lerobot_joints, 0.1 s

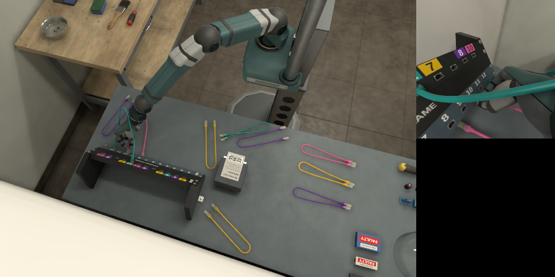R joints -49 65 59 13 51, 548 622 914, -18 51 -84, 98 18 -10, 2, tips 15 35 124, 16 58 125, 7 44 63. Torso joints 670. Base. Camera 13 930 2090, 16 -35 -93, -95 -29 -5
{"j1.pos": -49.3, "j2.pos": 65.0, "j3.pos": 59.3, "j4.pos": 12.8, "j5.pos": 51.0, "grip.pos": 2, "thumb_x.pos": 14.9, "thumb_y.pos": 34.7, "thumb_z.pos": 123.8, "index_x.pos": 15.8, "index_y.pos": 58.4, "index_z.pos": 125.3, "middle_x.pos": 6.7, "middle_y.pos": 44.3, "middle_z.pos": 63.4, "t1.pos": 669.6, "forward.pos": 0.0, "left.pos": 0.0, "turn_left.pos": 0.0}

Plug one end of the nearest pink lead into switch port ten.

{"j1.pos": -49.4, "j2.pos": 65.3, "j3.pos": 59.1, "j4.pos": 12.6, "j5.pos": 51.2, "grip.pos": 0, "thumb_x.pos": 15.9, "thumb_y.pos": 41.3, "thumb_z.pos": 122.0, "index_x.pos": 16.7, "index_y.pos": 52.2, "index_z.pos": 123.3, "middle_x.pos": 6.6, "middle_y.pos": 44.4, "middle_z.pos": 63.6, "t1.pos": 669.6, "forward.pos": 0.0, "left.pos": 0.0, "turn_left.pos": 0.0}
